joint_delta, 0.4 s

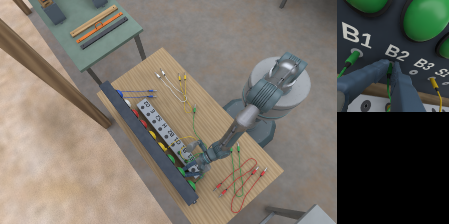R joints -10 52 101 31 -41 152, 792 45 152, 88 -19 -43, -11 -97 21, 11. Torso joints 232. Base. Camera 836 158 1382, -15 -33 -93, -78 61 -9

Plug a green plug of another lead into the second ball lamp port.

R501497506495495504512 B500500500
